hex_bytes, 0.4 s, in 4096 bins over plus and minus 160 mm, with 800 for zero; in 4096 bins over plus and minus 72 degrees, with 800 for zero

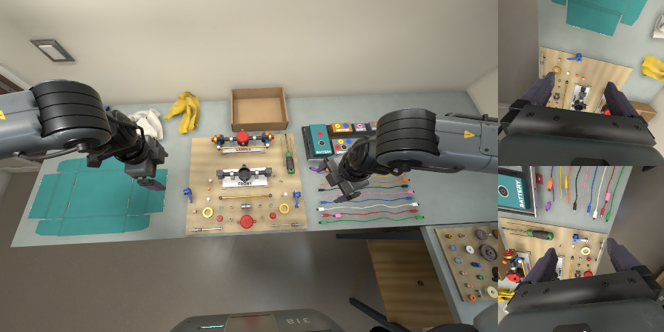R 250 543 153, 0 100 0, 39 0 -92, 94. L -258 503 182, 0 100 0, -9 0 100, 94. Base. Head -3 69. Camera 766, 0 93 36, 100 0 0

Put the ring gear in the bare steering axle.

8008008008008008000008D659F9D17FA7FFA3A000800800800800800
